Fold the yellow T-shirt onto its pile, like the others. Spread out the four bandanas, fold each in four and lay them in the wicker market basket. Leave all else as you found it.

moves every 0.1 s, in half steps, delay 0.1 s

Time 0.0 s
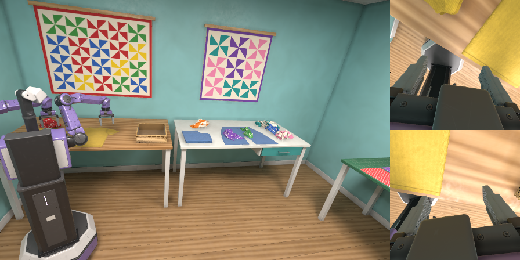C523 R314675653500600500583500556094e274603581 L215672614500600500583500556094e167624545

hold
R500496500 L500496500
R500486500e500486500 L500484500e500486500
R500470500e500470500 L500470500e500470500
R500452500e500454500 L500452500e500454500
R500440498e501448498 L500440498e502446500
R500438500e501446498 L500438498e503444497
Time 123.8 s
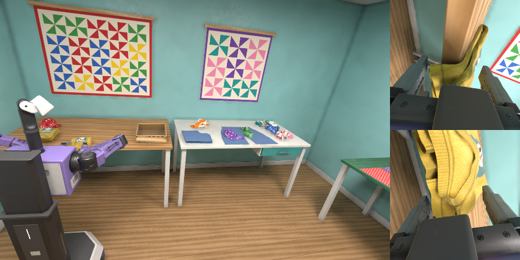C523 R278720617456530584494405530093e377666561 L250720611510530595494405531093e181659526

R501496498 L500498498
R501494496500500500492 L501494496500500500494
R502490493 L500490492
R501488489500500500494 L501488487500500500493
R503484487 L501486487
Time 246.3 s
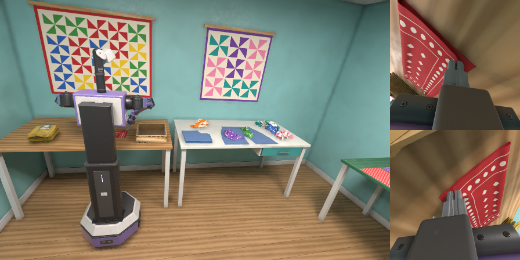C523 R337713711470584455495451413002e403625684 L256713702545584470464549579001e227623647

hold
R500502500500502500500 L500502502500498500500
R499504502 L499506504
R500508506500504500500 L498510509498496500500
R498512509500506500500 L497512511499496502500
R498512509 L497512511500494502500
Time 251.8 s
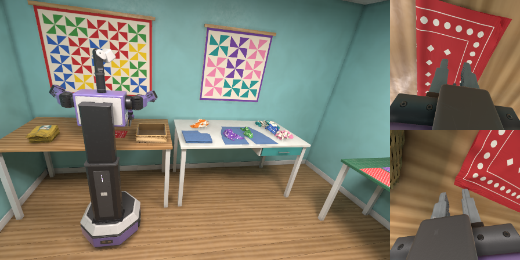C523 R339703718487599494426487434026e409607685 L276701692504600493495507600025e222604645

R498500499503520495500 L552498477506542507500
R498500499503518495500 L554500478505542505500
R498500499501518496500 L554500478503542503500
R498500499499518496500 L557500479500542502500
R498500499499518496500 L559500479500542500500
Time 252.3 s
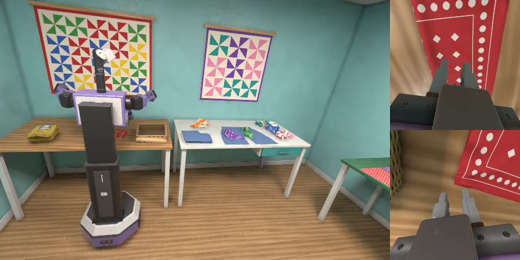C523 R338703718490599497418490444026e407606686 L286701687499600496523504597025e227602650

R500502498500518498500 L561502480500542500500
R500502498500516498500 L563502482500542500500
R499502496500516498500 L566504483498542500500
R497502497499518496500 L568504485498542500500
R497504495501518496500 L568504485498542500500
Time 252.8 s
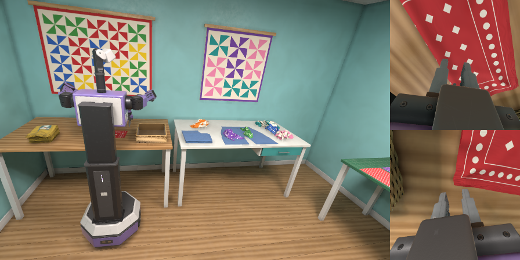C523 R338704718491600497411491455026e406606686 L300702683497600497553505584025e236601656

R497504497501518498500 L569504487500542500500
R497504495500516498500 L571506486500544500500
R497504495500516498500 L571506488500544500500
R497506495500518498500 L571508488500544500500
R499506494500518498500 L570508491500542500500
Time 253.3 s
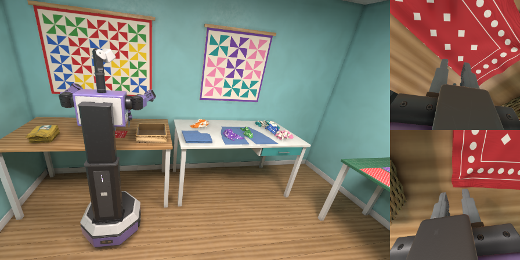C523 R337705717493600498406493467026e405606686 L316703680495600497578505562025e249602662

R497508495500518498500 L568510491500542498500
R496508493500516498500 L568510491498542499500
R496510493500516498500 L566514493500542500500
R496514493500516498500 L563518494500542500500
R497518495500514498500 L555524496500538500500
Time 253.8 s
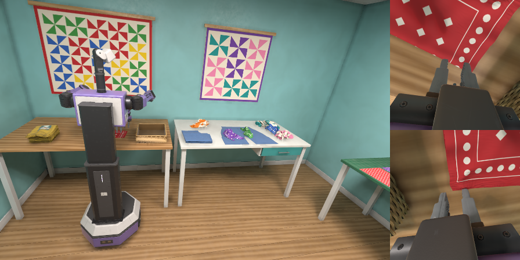C523 R336707715495600499402494480026e404607686 L331705679494600498594506534025e263604666

R497520495500512498500 L547528498500532500500
R497518495500508500500 L535526499500524500500
R497514495500506500500 L527522499500518498500
L514512498500512498500
R500504498
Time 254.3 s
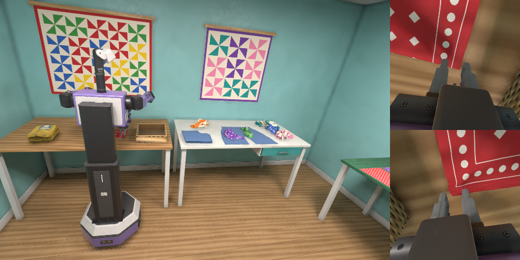C523 R335710714495600499401495488026e402609686 L339711678494600499599506513025e274609666

hold
L500500500
hold
R500502500
R500508500 L500508500
R502516500 L500516500502498500500
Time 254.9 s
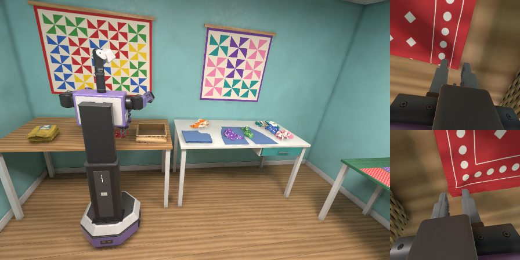C523 R335711714495600499401495488026e402610686 L340711678495600499599505512025e274610666

R502522500 L500522502
R502524500502500501500 L500522502
R502520500 L500518502
R502516500 L500514500
L500508500
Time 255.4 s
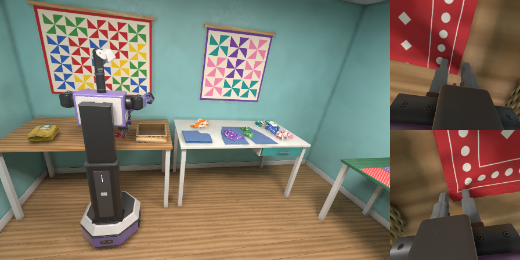C523 R336716714495600500401495488026e402612686 L340716678495600500599505512025e275612666

R500504500 L500504500
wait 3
L500500500
R500504500 L500502500
R500506500 L500504500
R500508498 L500506500
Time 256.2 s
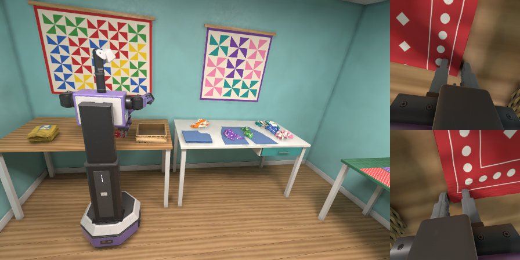C523 R336717714495600500401495488026e401614686 L340717679495600500599505512025e276613666

R500508498 L500506500
R500508498 L500506498
R500510500 L500506498
L498508500
R498508499500500500494 L498508500500500500496
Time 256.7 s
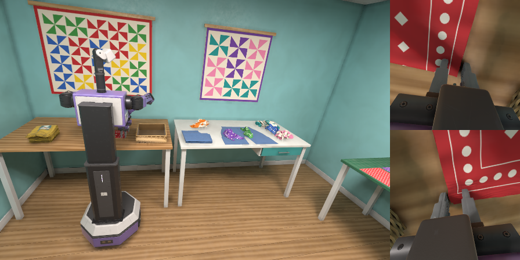C523 R336717714494600500401494488025e401614686 L340717678495600500599505512025e276614666

L496506499
R496508499500500498495 L496506499500500500495
R496508499 L494506500
R496506499498500499494 L494506500500500500493
R494506500 L492504500
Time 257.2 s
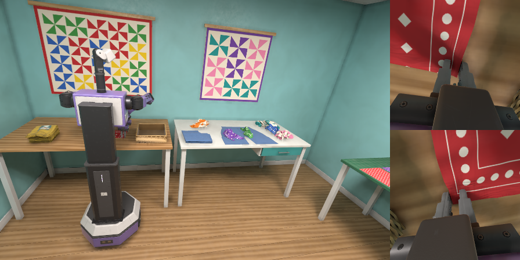C523 R335717714495600500401495488012e400614686 L340717678495600500599505512012e275613666

R491506498500500500494 L490506501498500500494
R489506499500500500494 L486506502498500500494
R492508500 L486508502
R494506501500500500495 L490506501
hold
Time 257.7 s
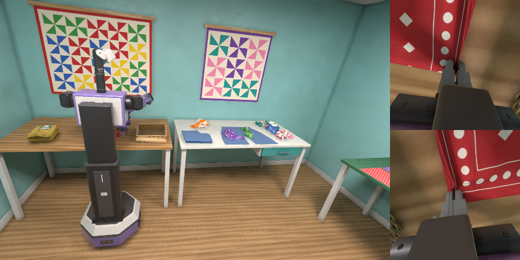C523 R334717714494600500401494488002e400614686 L338717678495600500599505512008e274613666

R498508500
hold
hold
R502502501498496500510 L497502503500502500503
R504496501498492499518 L499496502500506500512
R504490501500484498500 L503488503500516498500
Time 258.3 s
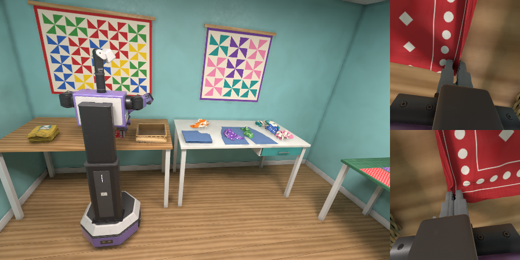C523 R334717714495600499401495486020e400614686 L338717678495600500599505511019e274613666

R504484499500474498500 L504482501500526498500
R503482497501466498500 L504482499500532498500
R502484500501464498503 L502486500500536498504
R500486500501462498500 L500488500500538498500
R500490502500462498500 L500490500498538499500
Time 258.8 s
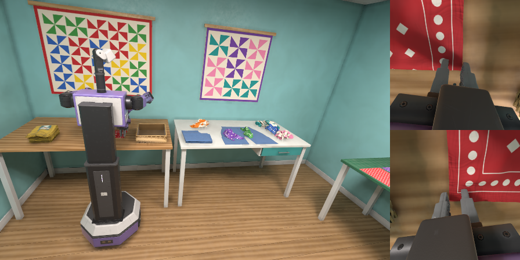C523 R334714714497600499407496464023e399611686 L338713678496600500599504488023e273610666

R500490500501462498500 L500490500498538499500
R500490500501462498504 L500492500499538496504
R498492500501462498500 L500492500499538496500
R498494500501462498500 L498494499499538496500
R498496500501462498500 L498496499500538498500
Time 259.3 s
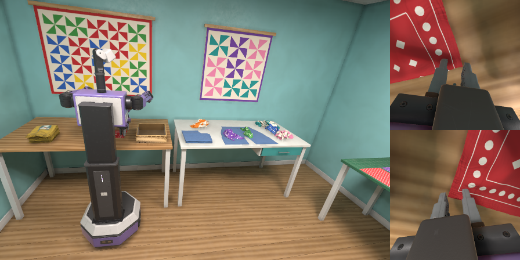C523 R334712714499600499420498440027e399610687 L339712678498600500592502462027e272608666

R498496500501464498503 L498498499500536498500
R498498500500470500500 L500498498500530498500
R498498500500476500500 L500498500500524498503
R500500500500486500500
hold
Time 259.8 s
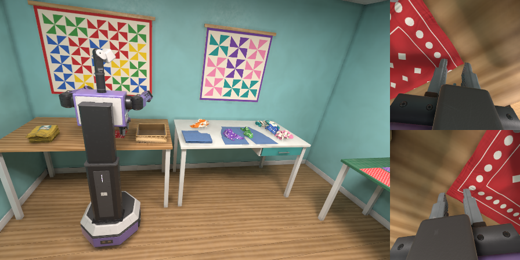C523 R334711714500600499436499423030e397609687 L338711678500600500581500441030e272606666

R500500500
hold
hold
L500500498
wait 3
R499512496 L498512500
R498524490502500500503 L497524503500502500500
R497528488 L497530503
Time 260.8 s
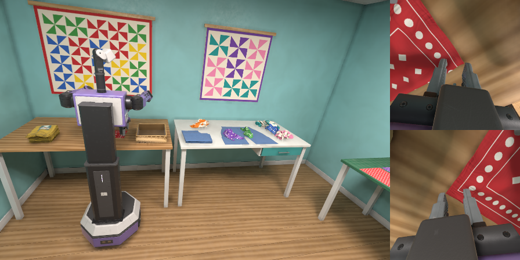C523 R334712714500600499437499422030e397610687 L338712678500600500580500440030e272607666

R496524491 L497524503
L498514500
hold
R500500500500500500497
hold
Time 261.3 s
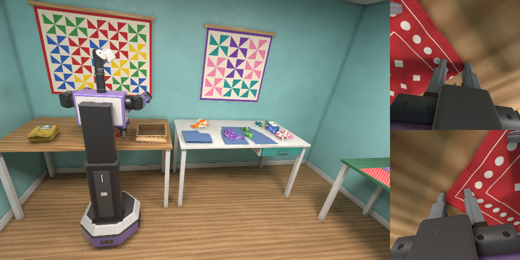C523 R333716712500600500437500422033e396611687 L337716678500600500580500439030e272610666

hold
hold
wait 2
R500504500500500500503 L500504500
R500506500 L500506500
R500508500 L500506498
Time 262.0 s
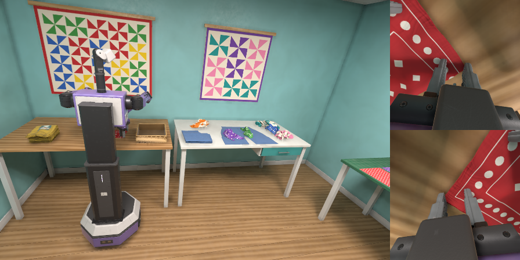C523 R333716712500600500437500422033e396611687 L338716678500600500580500439030e272610666

R500508500500500500497 L500506498
R500508498 L500506500
R500508498 L500506500
L500506500
R500508500500500500494 L498506500500500500494
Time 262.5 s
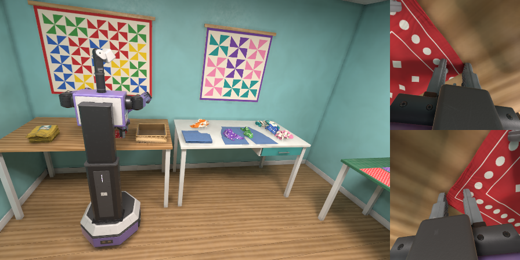C523 R333717712500600500437500422030e395612687 L337717678500600500580500439030e273610666

R500508498
R499508496500500500497 L497504503498500500495
L495506503
R497506497500500500494 L495506503498500500496
R497506495 L493504504
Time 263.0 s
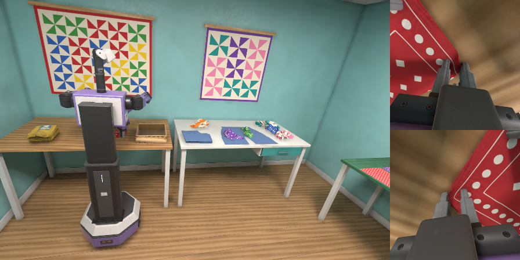C523 R333717712500600500437500422016e395612687 L337717679500600500580500440017e272610666

R497506495500500500497 L495504503500500500496
R497508495 L493504506
R496508493500500500493 L493506506500500500493
R494506491498500500493 L489506507498500500493
R494506491 L491504506
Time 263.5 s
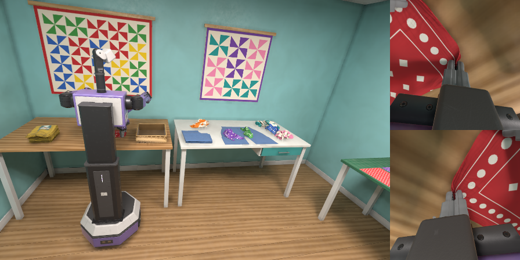C523 R332717710500600501437501422004e395612687 L336717680500600500580500439003e271610666

hold
R497508497 L495506503500500500500
hold
hold
hold
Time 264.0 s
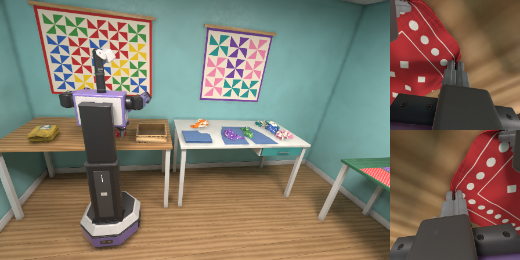C523 R332717710500600500437500422003e395612687 L335717680500600500580500439003e271610666

R500506502498500500505
R503504503496500501521
R508500508494500501500
R511494512495500503511
R512488515493498504500
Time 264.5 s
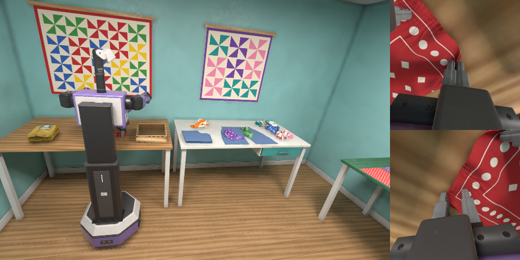C523 R332717711499600498437498422035e396612686 L335717680500600500580500439003e271610666

R510484514493494504505
R507486511495494503500
R504488507497496503500
hold
R501496504
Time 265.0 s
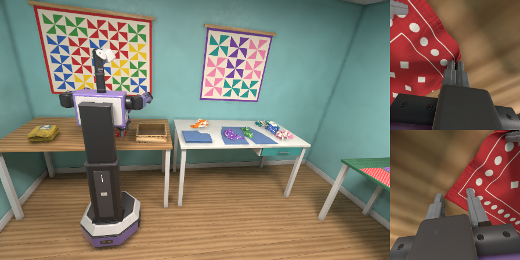C523 R334714713496600494439493421040e398612686 L335717680500600500580500439003e271610666

R500500502
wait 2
R502508501500496500500
R505516505502492500500
R507518504502490500500
R505514505502492500500
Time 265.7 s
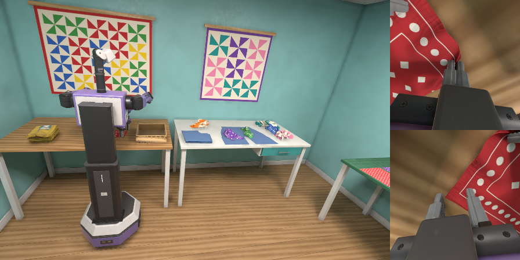C523 R335715713496600494441493419040e399612686 L335717680500600500580500439003e271610666

R503508503
R500504502500498500500
hold
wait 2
R500504502
R500506500
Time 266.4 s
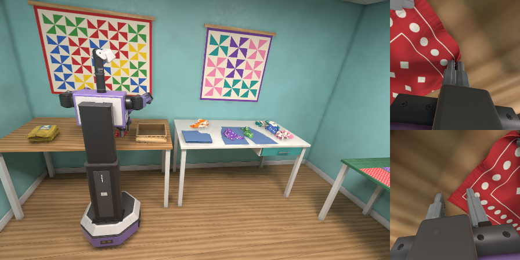C523 R335717714497600495444494417040e398613686 L335717680500600500580500439003e271610666

R500508500
R500508500
R500508500
hold
hold
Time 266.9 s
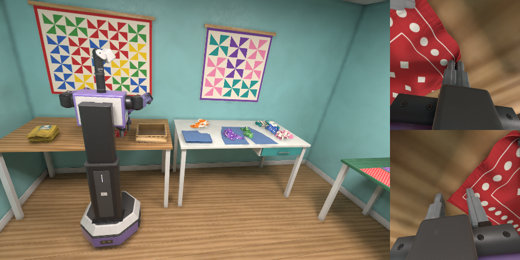C523 R335717714497600495444494417040e398614686 L335717680500600500580500439003e271610666

R500508500500500500496
R498508500498500500500
R498508499498500500492
R497508497
R497506495496500501493
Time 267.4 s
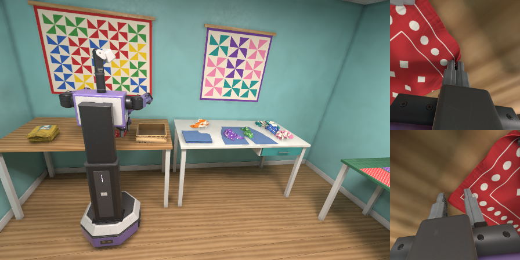C523 R335717714497600495444494417033e398614686 L335717680500600500580500439003e271610666

R496506493
R497508495497500503497
R496508493
R496508493497500503496
R494506491
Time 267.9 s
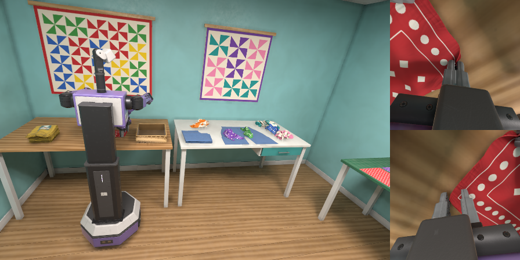C523 R335717713495600494444492417019e399614686 L335717680500600500580500439003e271610666

R496506493494500501496
R494508493495498503500
R497508495493500504496
R496508493493500504500
R496506493493500504494
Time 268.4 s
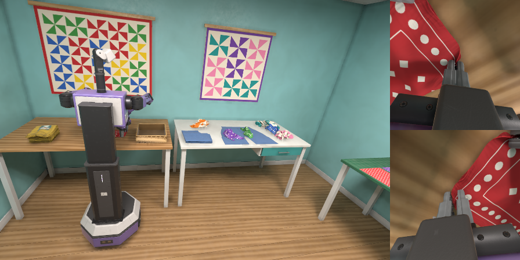C523 R334717712493599490444488418011e399615686 L335717680500600500580500439003e271610666

R494506491495500503494
R496506491
R496506493498500500500
hold
hold
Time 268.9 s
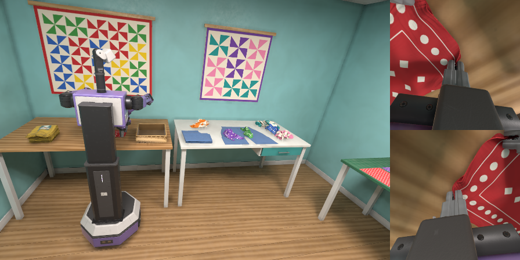C523 R333717710491599488445485418003e399616686 L335717680500600500580500439003e271610666

R500508498
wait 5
R497500497 L496498501
R493492498500502498500 L492490500502498500500
R487482497501506496500 L485478500501496498495
R481468499504510493500 L481468499503494497500
R472456497504514491500 L475456498507490496500
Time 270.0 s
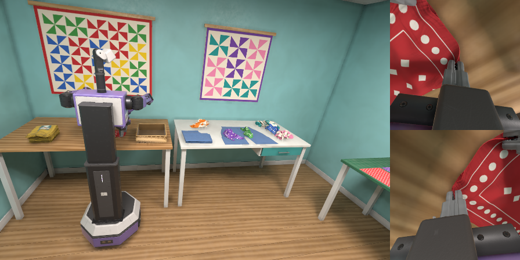C523 R332716710492599488443485419003e399615686 L334716680501600501580500440002e269609666

R468450498503518487500 L468452498511484493500
R462450497501524487500 L462448497513480493500
R458450498498526486500 L460450498513478493500
R456450497498530486500 L460450496513476493500
R458448498499532488500 L460450496513472493500
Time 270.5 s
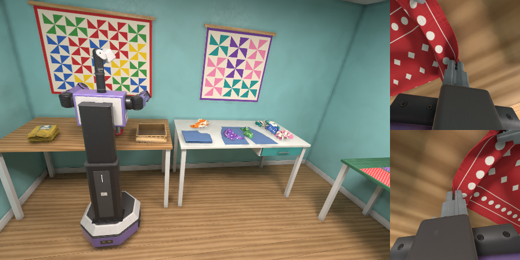C523 R324705710500599490430493429003e389607687 L326704680505599510587500451002e256597664

R460450496497534488500 L460450496513470495500
R458450498498534490500 L458450496513468495500
R456456497498536490500 L458456496514468497500
R452464498500538492500 L454464497511466495500
R450474496498540492500 L451476496511464495500
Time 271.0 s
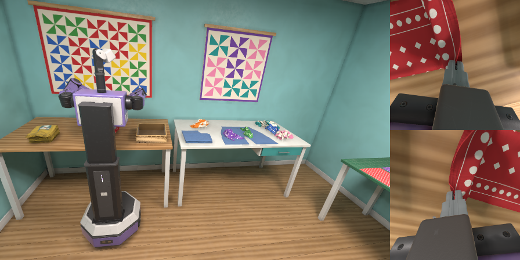C523 R315694709505599487413498450003e380604685 L317693679506597521596500473002e246589659

R448480497499540494500 L449482494509464496500
R450488496499536494500 L450488496509468496500
R451492496501532496500 L453492495507470496500
R462496497501526496500 L462496497505476497500e468504481
R470498497501520498500 L470496497504482499500e476504486
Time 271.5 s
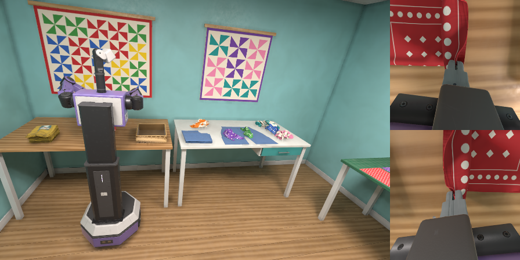C523 R304690708506599485403502474003e371605683 L307690678504596529600497496002e238588655

R484498500500512500500 L483498498502490500500
R494498500500506500500
hold
hold
L500500500
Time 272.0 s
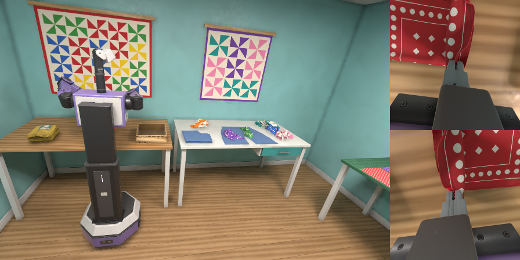C523 R301690708506599484401503484003e368606682 L303690678502595531600496504002e234588653

hold
R500500502 L500500500 B500500501
R502500501 L502500500 B500500502
R504500501500502500500 L504500501 B500500505
R506500500 L504500501 B501500507
R508500500 L506500500500502500500 B501500509
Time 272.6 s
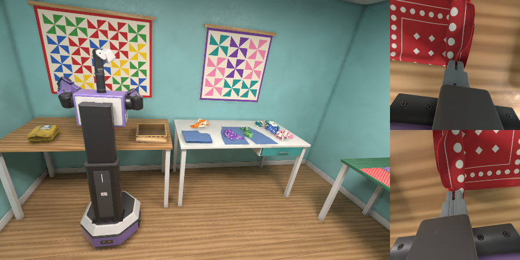C523 R300690708506599484401503483003e368606682 L303690678502595531600497504002e234588653

R511500501500502500500 L506500500 B501500510
R515500502500504500500 L511500501500504500500 B501500512
R519500503 L515500502500504500500 B501500513
R521500503500506500500 L517500504500504500500 B501500515
R526500504500506500500 L519500503500506500500 B501500516
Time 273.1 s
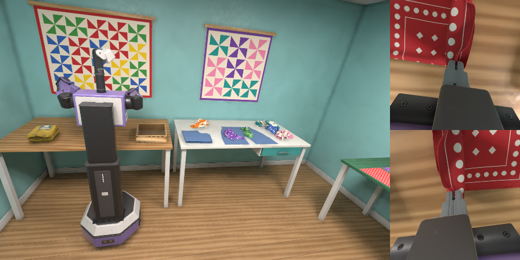C523 R298690708506599485402503482003e367605685 L301690677501595531600497506002e233588650

R528500505500508500500 L521500503500506500500 B502500518
R533500506500508500500 L524500504500506500500 B502500519
R534500506500508500500 L526500506500508500500 B502500521
R537500507500508500500 L528500505500508500500 B502500522
R539500507500508500500 L530498505500510500500 B502500523
